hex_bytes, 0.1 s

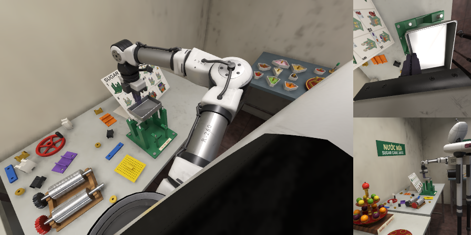R -178 423 471, 1 100 -1, 79 -2 -61, 2. Base. Head -34 49. Camera 659, 0 75 66, 100 0 0

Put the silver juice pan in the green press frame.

7F78048447EF7FE801FFF800800800800800
